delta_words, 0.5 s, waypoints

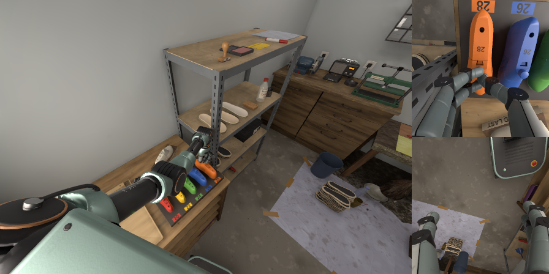R 308 744 -54, 10 100 -2, -87 10 48, 126, tips 0 -75 146, 12 74 147, -12 74 147. L -6 745 523, 0 100 1, -73 0 -68, 0, tips 0 4 144, 12 -3 146, -12 -3 146. Base. Camera 1681, 0 71 70, 100 0 0

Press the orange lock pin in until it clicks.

R away 3 tipaway 0i500500500m500500500 L right 1 away 1 tipaway 0 open 60t500536501i500465500m500465501
